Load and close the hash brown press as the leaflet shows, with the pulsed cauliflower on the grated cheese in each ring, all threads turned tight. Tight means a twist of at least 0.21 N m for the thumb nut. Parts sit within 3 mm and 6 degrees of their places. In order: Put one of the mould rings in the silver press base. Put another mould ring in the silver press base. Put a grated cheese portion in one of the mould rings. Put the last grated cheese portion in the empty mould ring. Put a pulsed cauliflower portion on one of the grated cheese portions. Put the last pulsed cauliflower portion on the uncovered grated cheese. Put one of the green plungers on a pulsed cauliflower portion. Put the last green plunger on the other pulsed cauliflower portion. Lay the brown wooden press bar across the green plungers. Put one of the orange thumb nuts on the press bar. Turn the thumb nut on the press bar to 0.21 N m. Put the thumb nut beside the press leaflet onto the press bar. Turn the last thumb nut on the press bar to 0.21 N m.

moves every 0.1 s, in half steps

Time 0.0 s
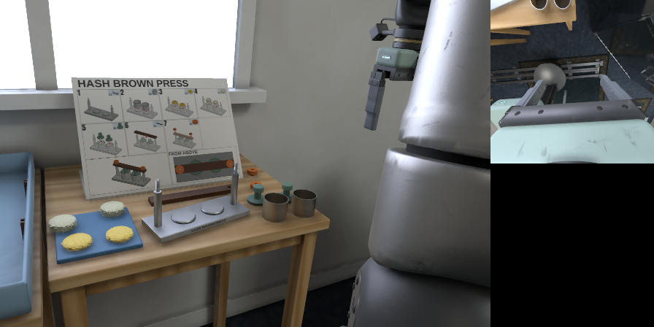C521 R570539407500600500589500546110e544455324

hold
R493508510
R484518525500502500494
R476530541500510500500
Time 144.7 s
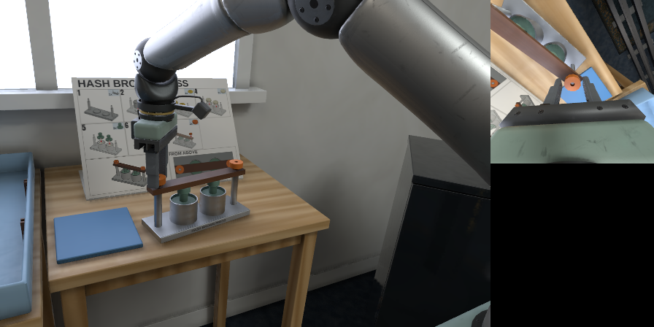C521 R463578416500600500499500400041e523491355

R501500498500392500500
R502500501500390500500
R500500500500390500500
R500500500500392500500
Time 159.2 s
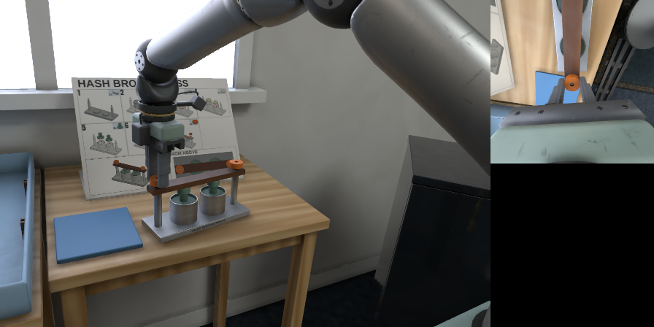C521 R463578416499600500561501421029e527488359

R500500500500610500500
R500500500498610499500
R500500500498608499500
R500500500500604500500e480516475
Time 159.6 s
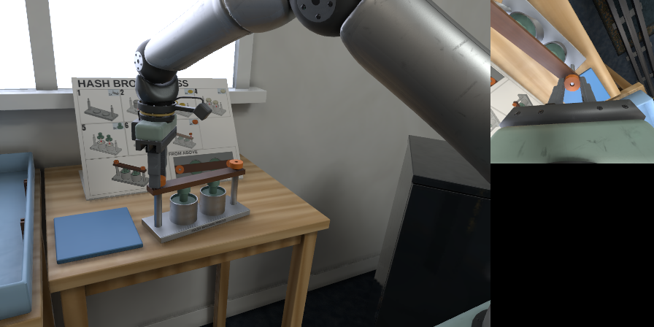C521 R463579416500600500483500402029e523490355

R500500500500588500500
R500500500500566500500
R500500500500536500500
hold
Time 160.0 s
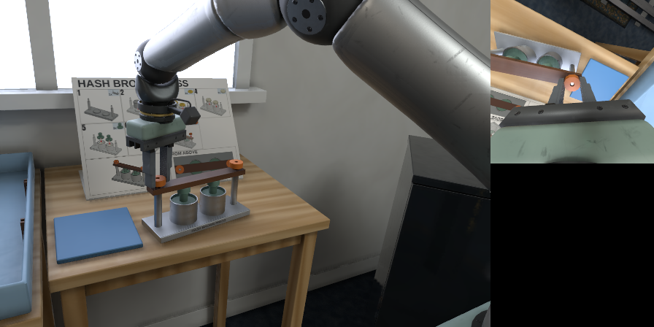C521 R463579416500600500445500417029e521493351

hold
R500500500500498500512
hold
R500500500500500500500
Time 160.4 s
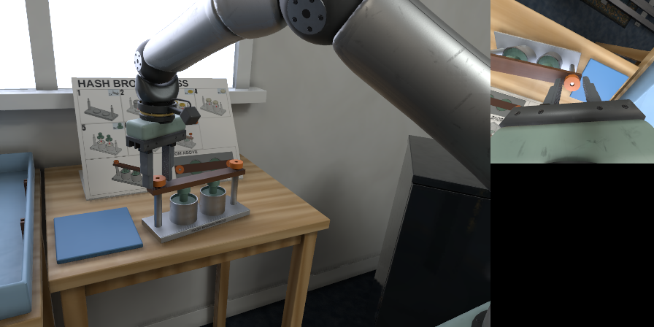C521 R463579416500600500445500416041e521493351

hold
R500500500500496500500
R500500500500476500500
R500500500500452500500
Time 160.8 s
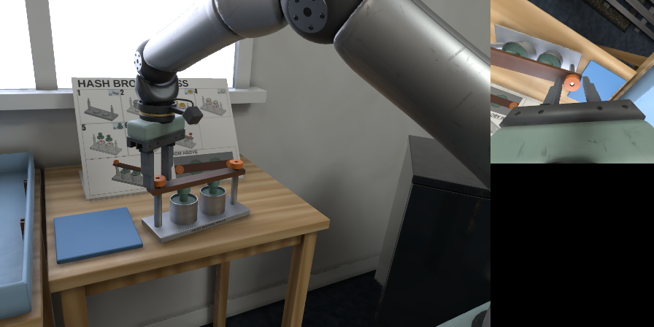C521 R463579416500600500452500412041e521492352

R500500500500424500500
R502500501500402500500
R500498500500392500500
R500500500500390500500
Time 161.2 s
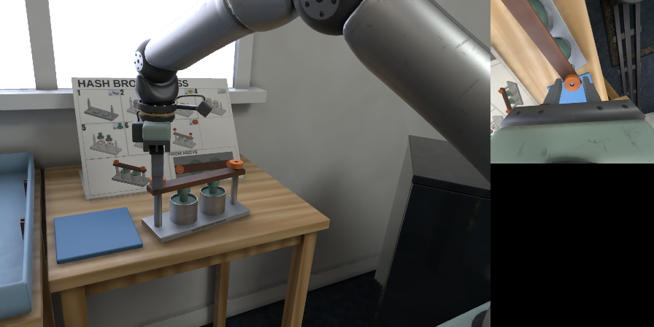C521 R463578416500600500529500404041e524490356

R500500500500392500500
R500500500500392500500
R500500500500390500500
R500500500500394500500
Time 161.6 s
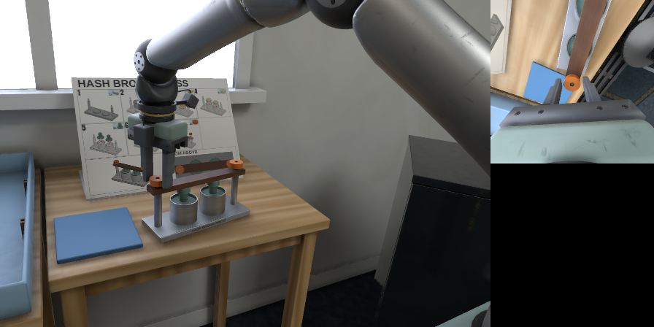C521 R463579416500600500590500457041e528488361

R500500500500414500500
R500500500500438500500
R500500500500466500500
hold
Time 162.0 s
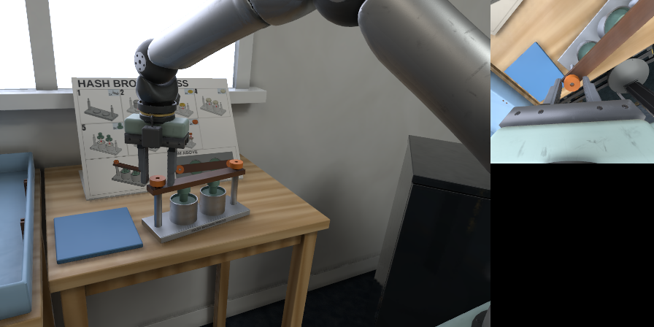C521 R463579416500600500600500495041e530487364

hold
R500500500500500500494
hold
R500500500500500500494
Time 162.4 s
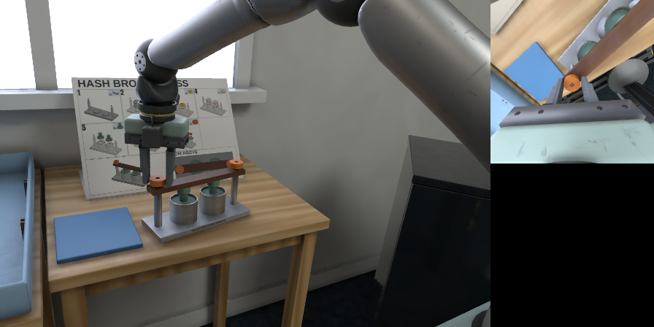C521 R463579416500600500600500495031e530487364

hold
R500500500500502500494
hold
hold
hold
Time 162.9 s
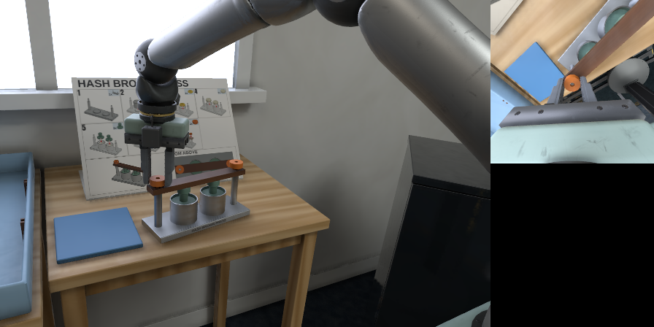C521 R463579416500600500600500494031e530487364

R500500500500516500500
R500500500500536500500
R500500500500558500500
R500500500500574500500
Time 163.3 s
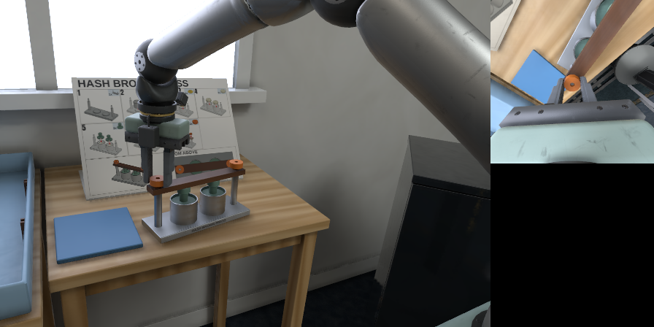C521 R463579416500600500595500469031e529488362

R500500500500580500500
R500500500500582500500
R500500500500582500500
R500500500500580500500
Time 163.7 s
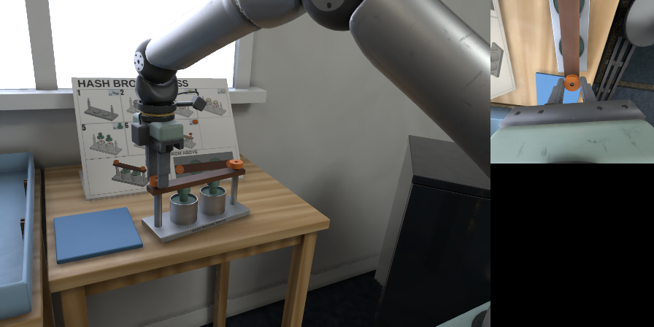C521 R463579416500600500560500420030e526489359

R500500500500564500500
R500500500500546500500
R500500500500526500500
hold
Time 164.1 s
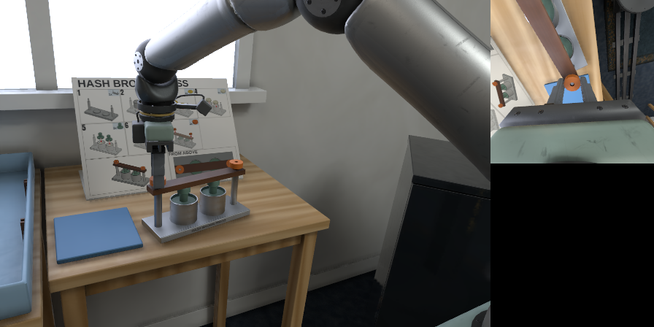C521 R463579416500600500529500404031e525490357

R500500500500504500500
hold
R500500500500504500500
R500500500500516500500
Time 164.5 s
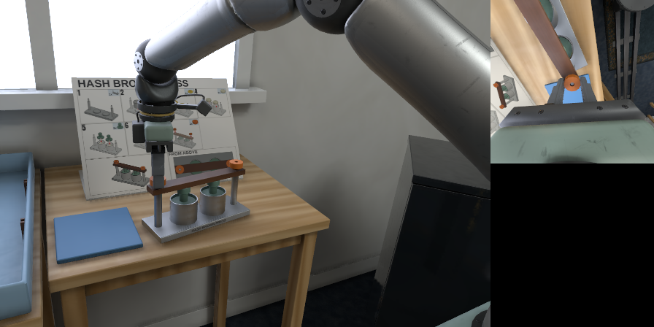C521 R463579416500600500527500404031e525490357

R500500500500530500500
R500500500500544500500
R500500500500556500500
R500500500500550500500
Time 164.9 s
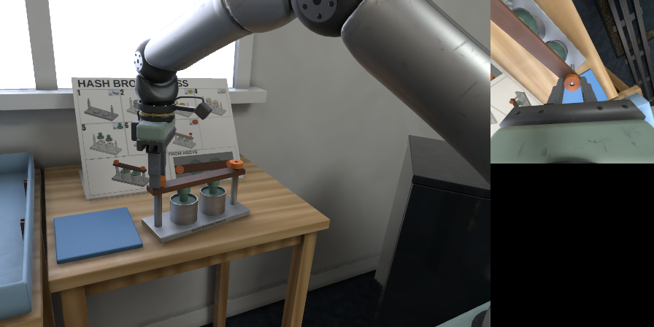C521 R463578416500600500493500400031e523490355

R502500501500536500500
R500500500500520500500
R500500500500506500504
hold
hold
R499500502500500500504
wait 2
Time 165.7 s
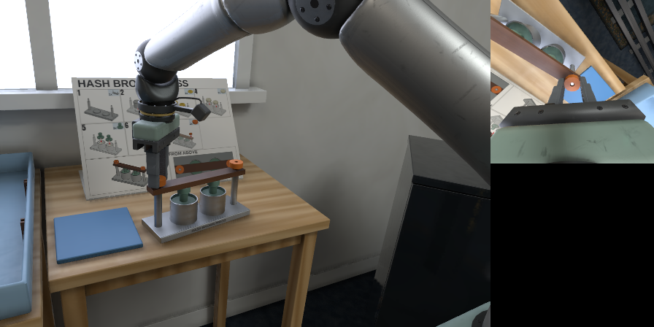C521 R463578416500600500480500402030e523491354

R499500502500498500515
hold
R500502500500500500500
hold
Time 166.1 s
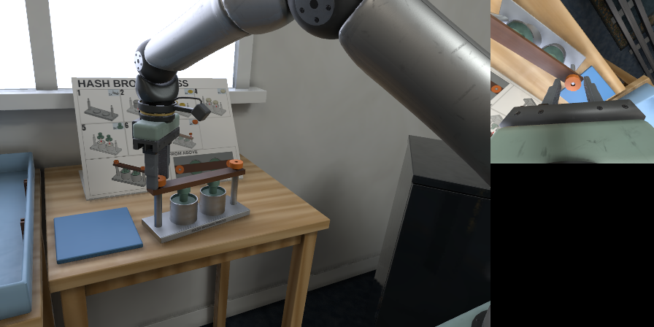C521 R463579416500600500481500402045e523491354

hold
hold
R500478500e500494492
R502456499
R509442484
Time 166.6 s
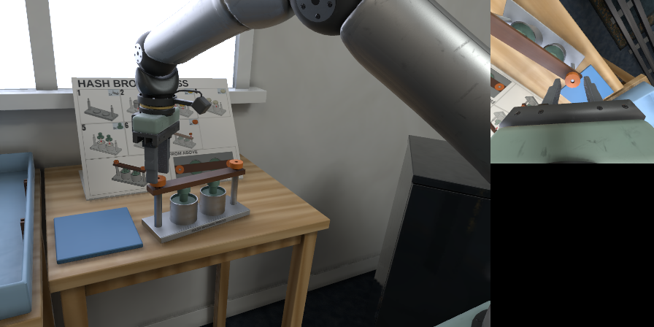C521 R463575416500600500481500402045e523489353

R518440468
R526438445
R534444433
R536452427
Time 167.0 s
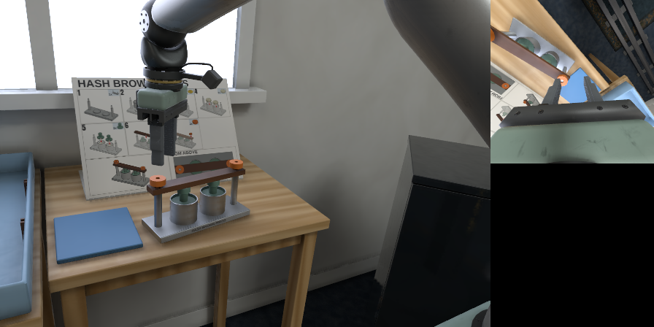C521 R469561405499600500481500402045e531478344

R535460431
R526470447
R516482465
R509494484
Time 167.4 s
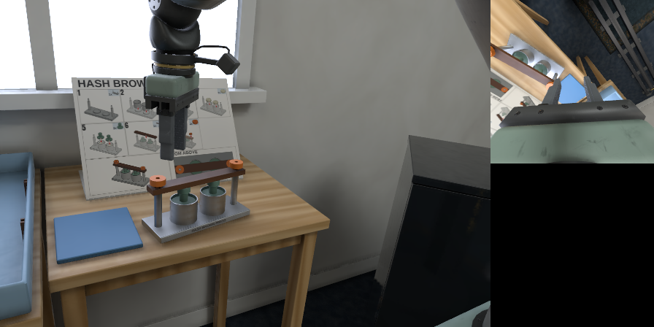C521 R475554393500600500481500402045e540469336

hold
R500500500
hold
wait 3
R498500499
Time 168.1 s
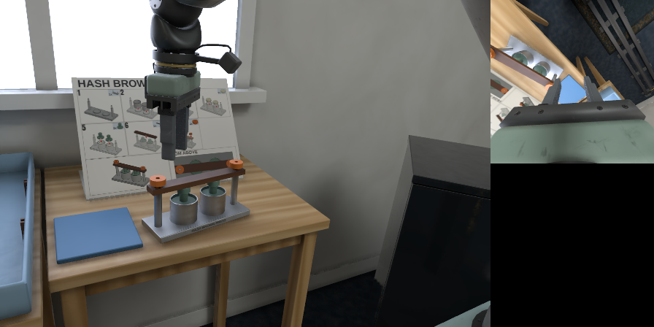C521 R475554392500600500481500402045e540469336

hold
hold
hold
hold
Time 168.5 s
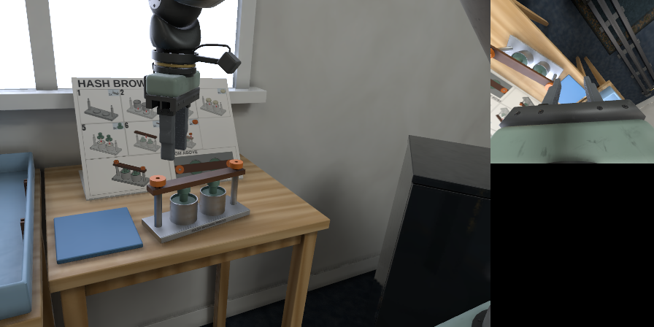C521 R475554392500600500481500402045e540469336

hold
hold
hold
hold
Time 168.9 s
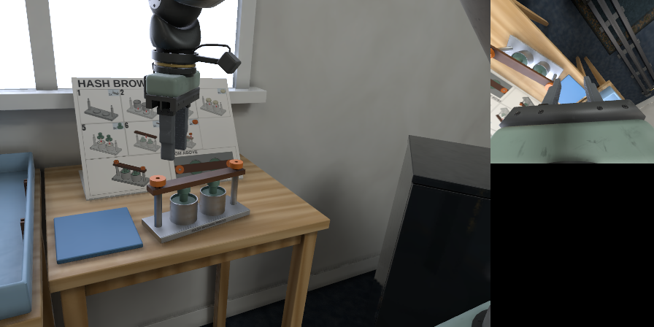C521 R475554392500600500481500402045e540469336

done
